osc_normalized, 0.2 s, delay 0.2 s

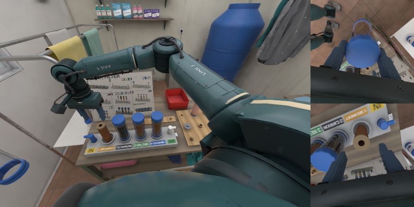R 487 2 221, 0 1 -100, 57 82 1, 62. L 392 224 378, 0 0 -100, 100 6 0, 57. Base. Head -35 42. Camera 98 -47 565, 61 -42 -67, -57 -82 0

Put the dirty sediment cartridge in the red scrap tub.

[0.004, -0.003, -0.181, 0.000, 0.000, 0.000, -0.13, 0.000, 0.000, 0.000, 0.000, 0.000, 0.000, 0.14, 0.000, 0.000, 0.000, 0.000, 0.000]
